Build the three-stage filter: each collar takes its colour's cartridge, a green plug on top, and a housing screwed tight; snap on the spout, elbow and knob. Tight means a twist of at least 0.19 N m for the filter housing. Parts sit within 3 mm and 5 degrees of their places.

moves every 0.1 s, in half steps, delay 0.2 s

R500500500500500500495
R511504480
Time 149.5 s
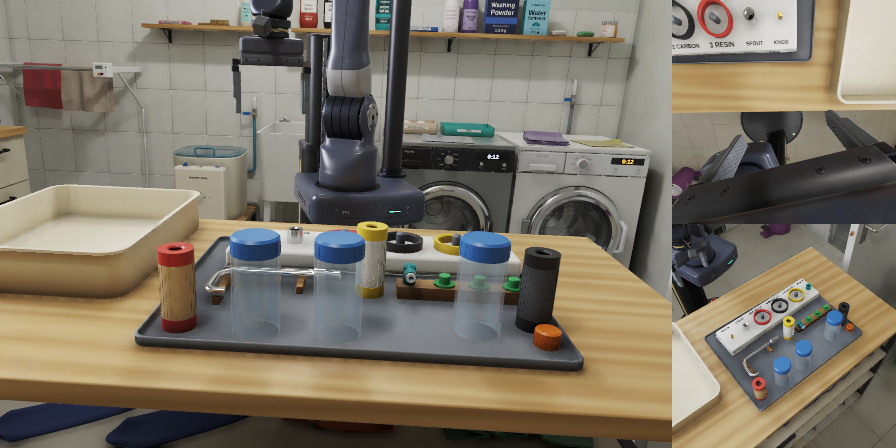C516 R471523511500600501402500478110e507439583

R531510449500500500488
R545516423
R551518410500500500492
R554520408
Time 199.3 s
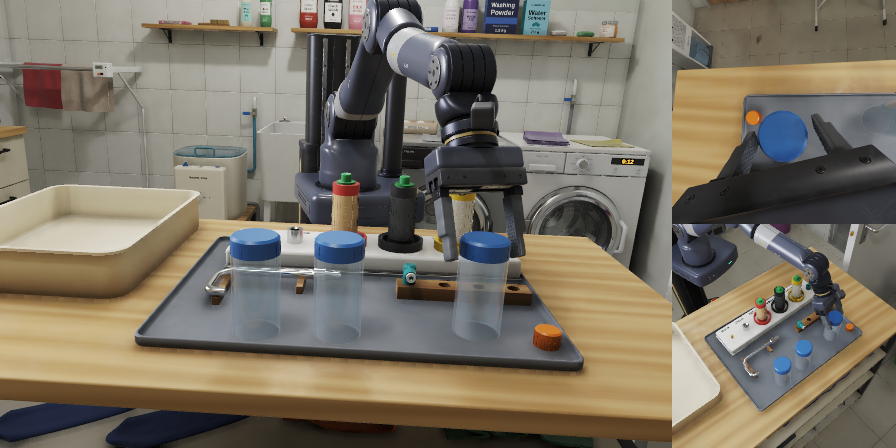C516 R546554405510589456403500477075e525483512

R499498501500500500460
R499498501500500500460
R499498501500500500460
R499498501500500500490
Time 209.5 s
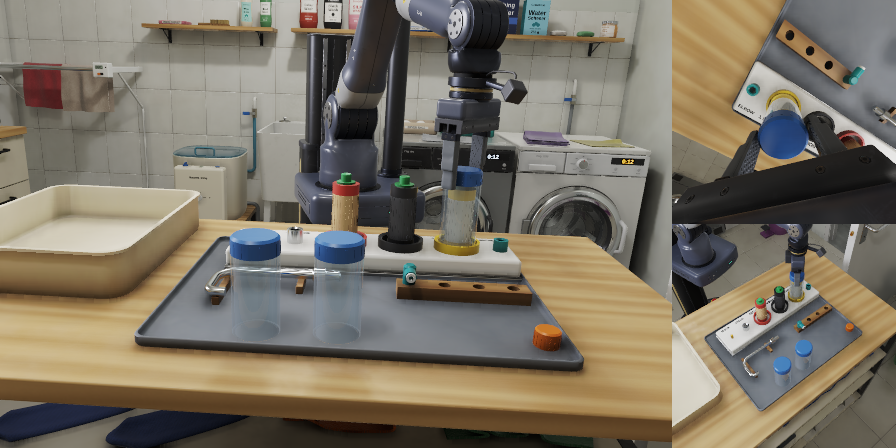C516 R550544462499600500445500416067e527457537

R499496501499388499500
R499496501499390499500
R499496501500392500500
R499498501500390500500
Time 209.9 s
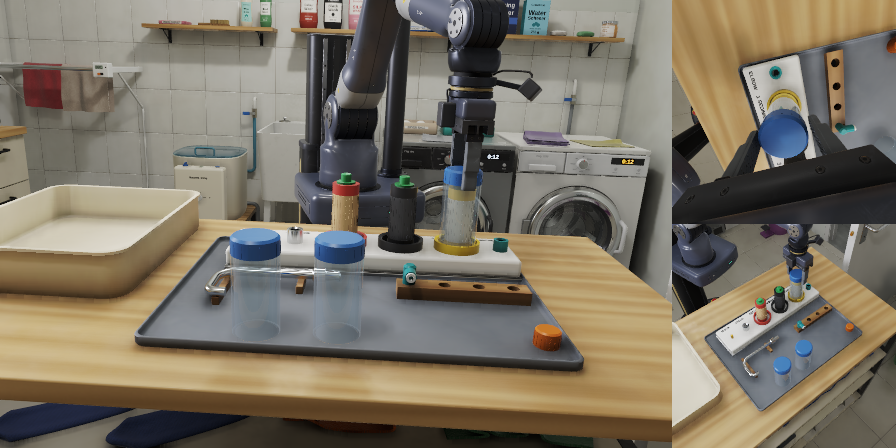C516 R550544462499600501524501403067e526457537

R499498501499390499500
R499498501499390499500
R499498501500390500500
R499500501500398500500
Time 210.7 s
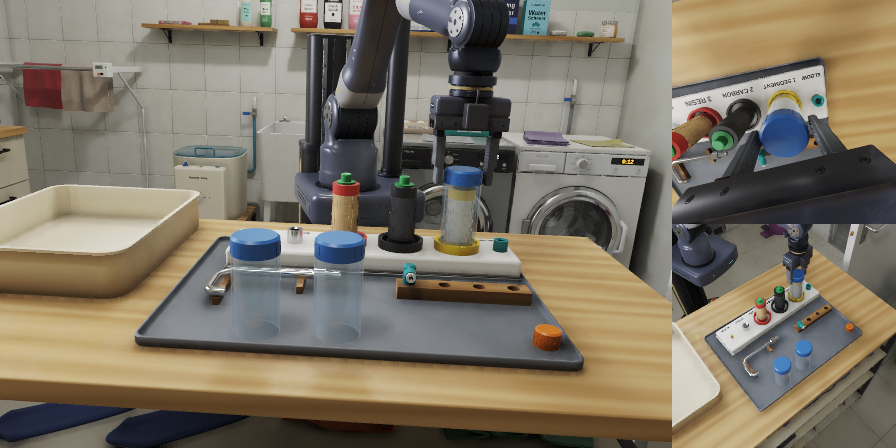C516 R550544462499600501600501509067e527457537

hold
R497498503500500500497
hold
R499500501500502500497
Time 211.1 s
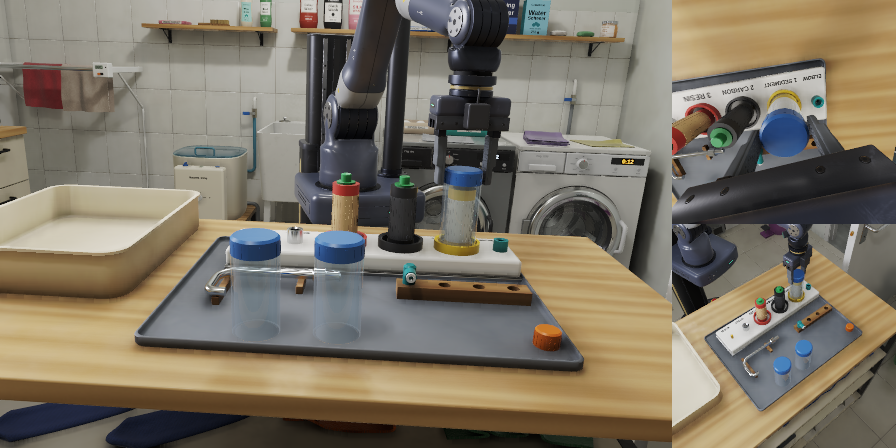C516 R550544462499600500600501510061e526457538

hold
R497498500500500500497
hold
R497498500500508500497
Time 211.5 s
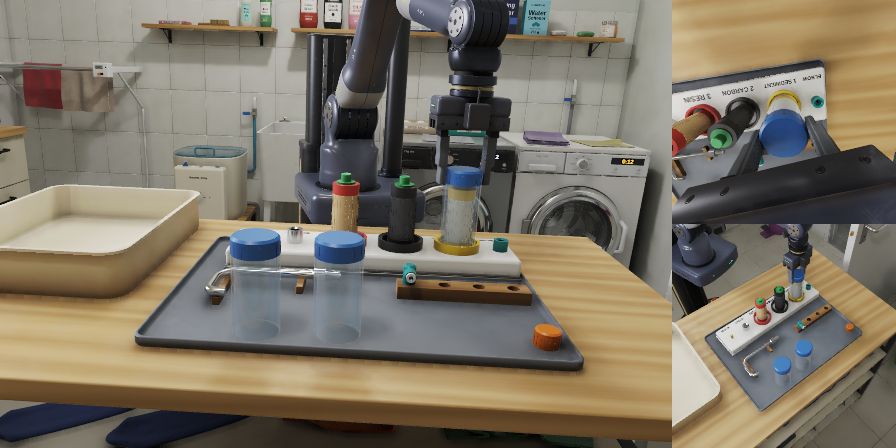C516 R550544462499600501600501509058e526457537

R497498500500546500500
R497498500500588500500
R497500500500608500500
R497500500500612500500
R497500500500614500500
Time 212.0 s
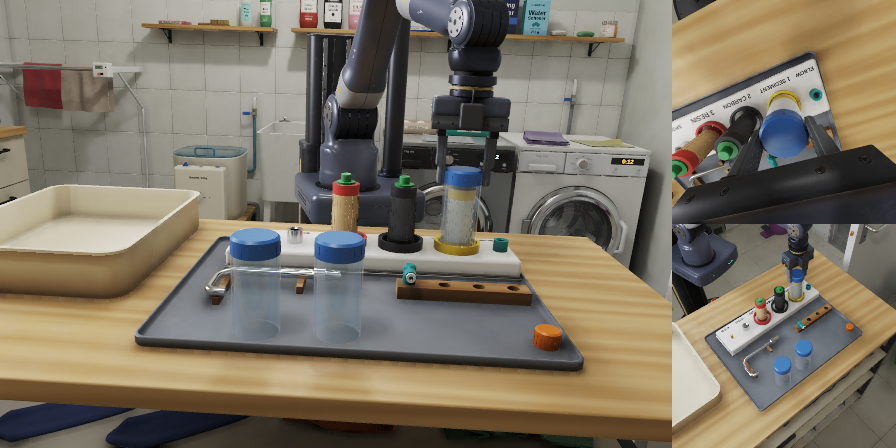C516 R550544462499600501594501467058e526457537

R496500501500612500500
R497500500501614501500
R497500500501614501500
R496498501500612500500
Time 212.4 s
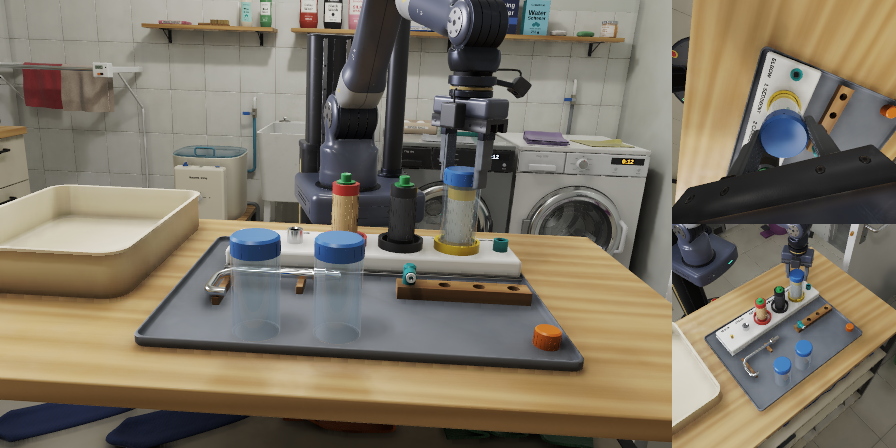C516 R550544462500600500538500407058e526457537

R497498500501612501500
R497498500501614501500
R497498500500612500500
R497498500500612500500
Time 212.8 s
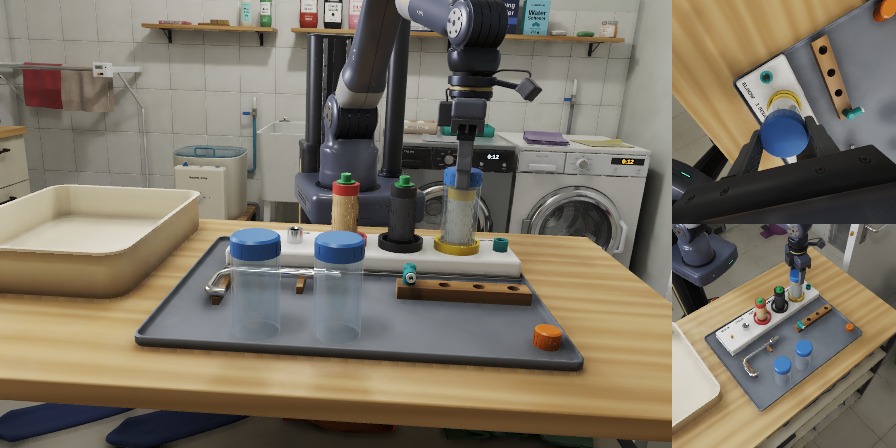C516 R550544462500600501466500406058e526457537

R497498500500612500500
R497498500501614501500
R497498500501614501500
R497498500500612500500
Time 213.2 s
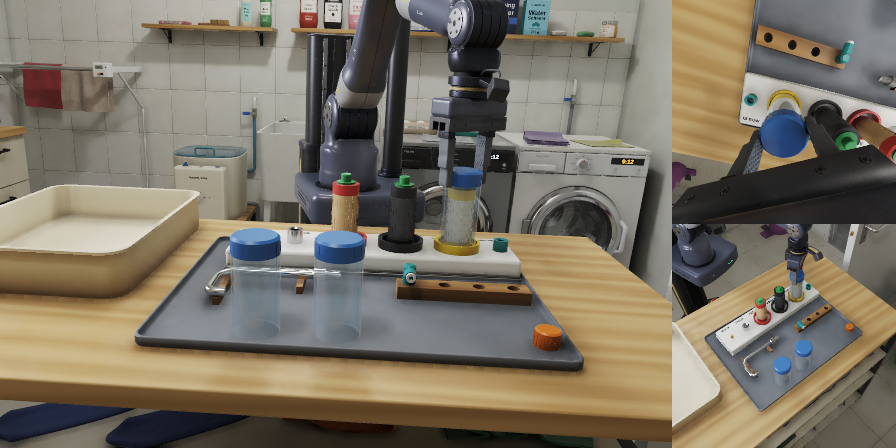C516 R550544462500600500404500472058e526457537

R497498500499612501500
R497498500499612501500
R497498500499614501500
R497498500501614501500
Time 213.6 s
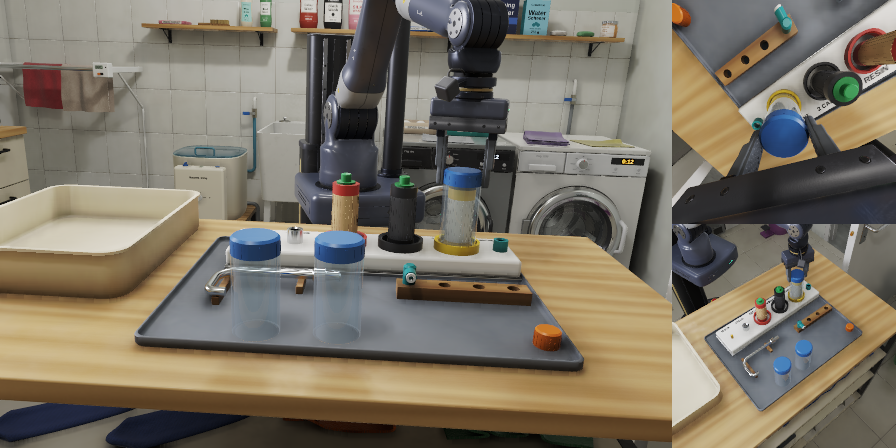C516 R550544462500600501410499543058e526457537

R496498501501612501500
R496498501500612503500
R496498501500612503500
R496498501501612501500
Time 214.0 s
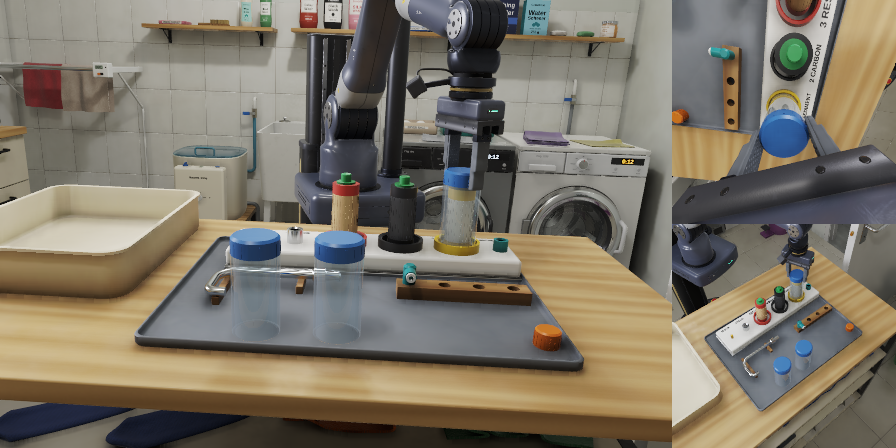C516 R550544462500600500482500598058e526457537

R496498501501612501500
R496498501501612501500
R496498501501604501500
R496498501501564501500
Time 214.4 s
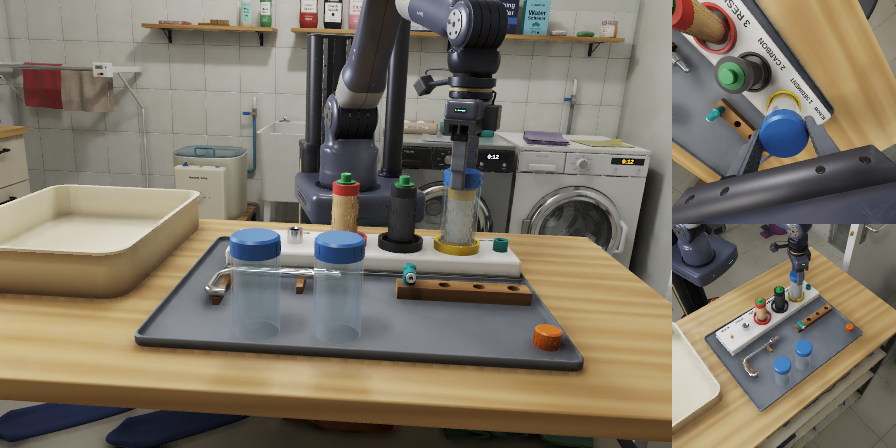C516 R550544462500600500553500585058e526457538

R496498501501524501500
hold
hold
R496498501500498500510
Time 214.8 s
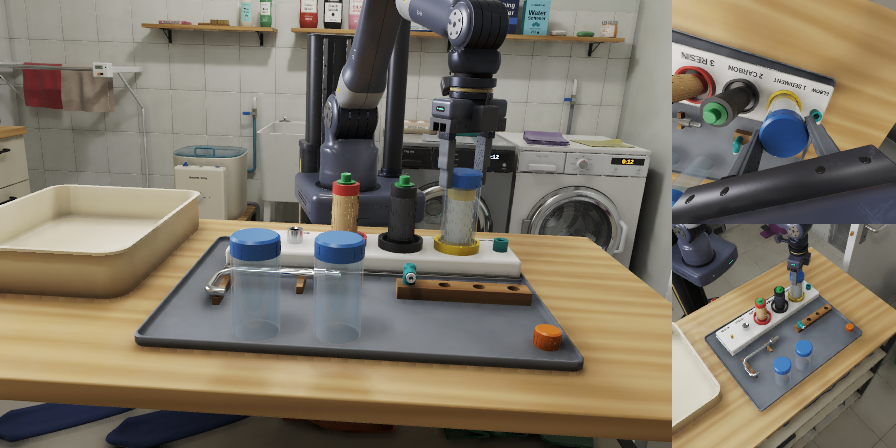C516 R550544462499600500587500548058e526457537

hold
hold
hold
R500500503500492500500
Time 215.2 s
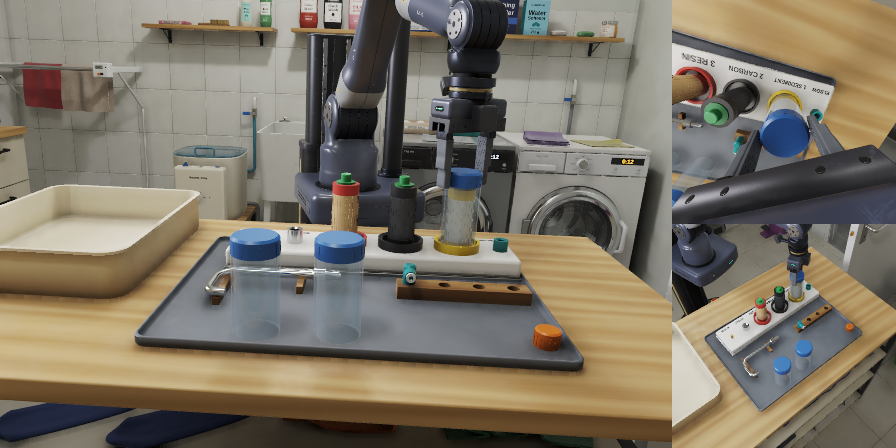C516 R550544462499600500587500549068e526457537

R500498503500454500500
R499498501500412500500
R499498501500392500500
R499500501500388500500
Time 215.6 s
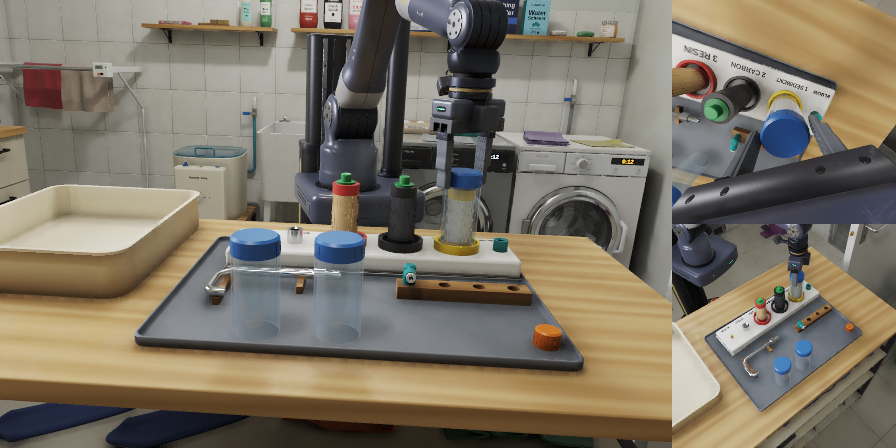C516 R550544462499600500573500568068e526457537

R499498501501388499500
R499498501501388499500
R499498501499388499500
R499500501499388499500
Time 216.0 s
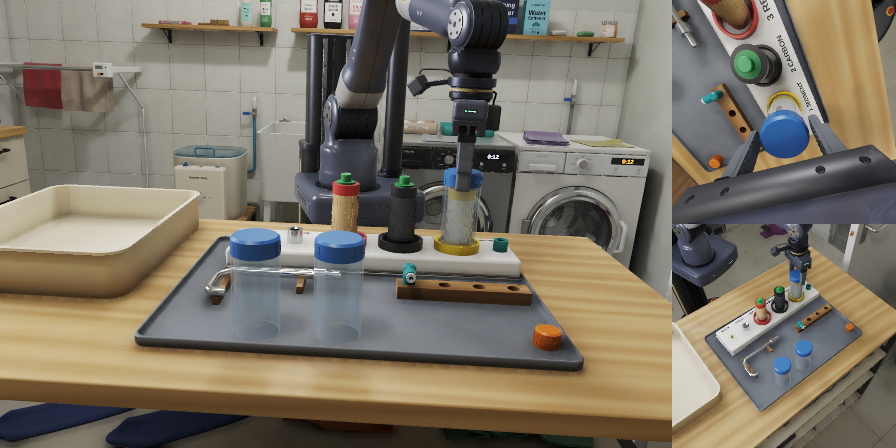C516 R550544462499600501499499600068e526457537

R499498501500388500500
R499498501500390500500
R500498503500390500500
R499498501500390500500
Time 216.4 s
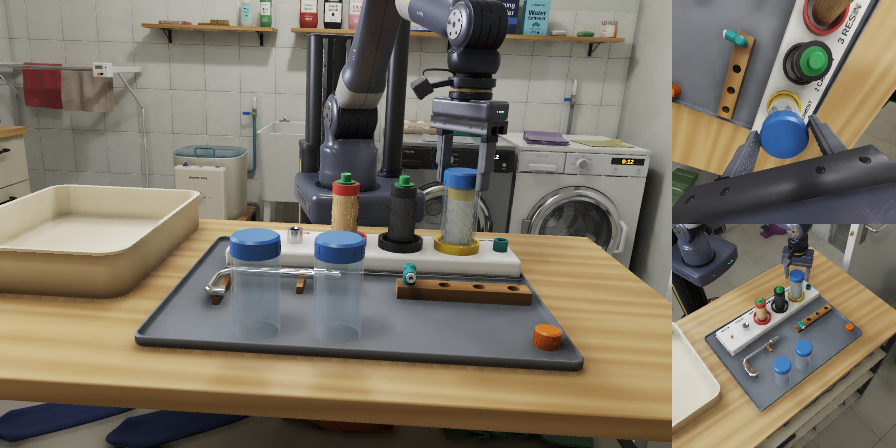C516 R550544462499600501432499573068e526457537

R499498501500388500500
R499500501501388499500
R499500501501388499500
R499498501499388499500
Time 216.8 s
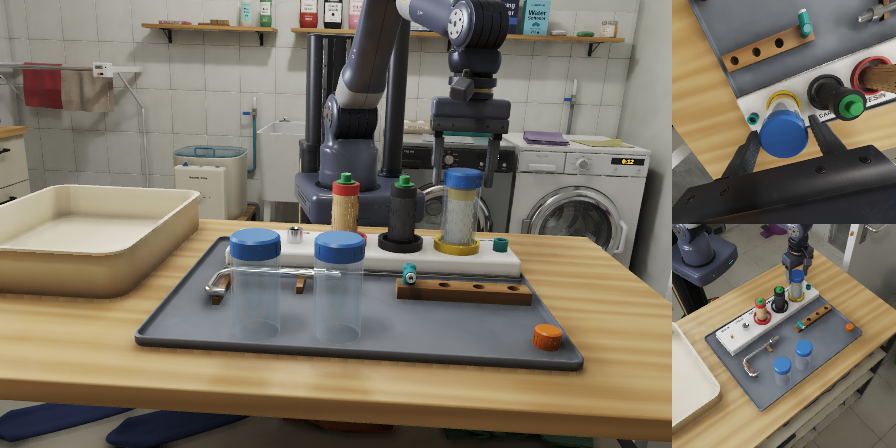C516 R550544462499600500401499488068e527457537

R499498501499388499500
R497498503500388500500
R497498503500390500500
R499498501500390500500
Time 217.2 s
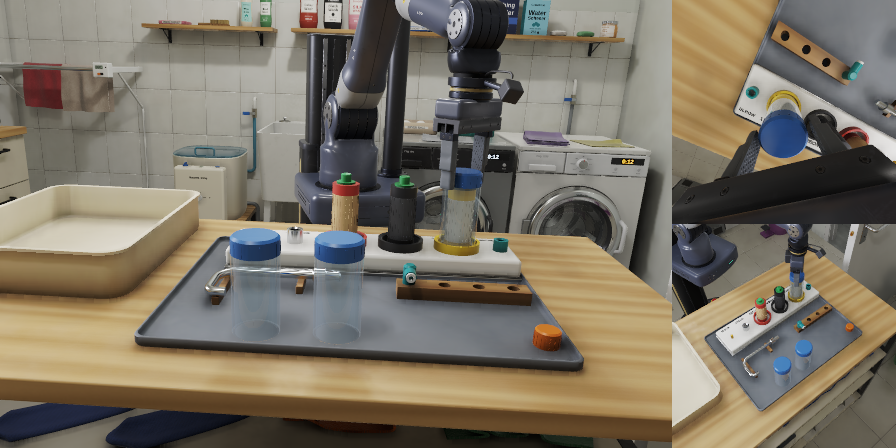C516 R550544462500600501443500418068e526457537

R499498501500388500500
R499500501500388500500
R499498501499388499500
R499498501499388499500
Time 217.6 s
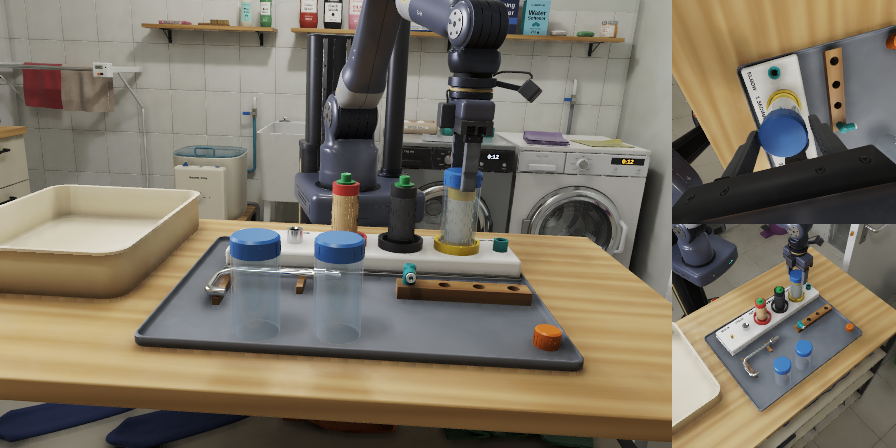C516 R550544462499600501521501402068e527457537

R499498501500388500500
R499500501500388500500
R500498503500388500500
R499498501500396500500
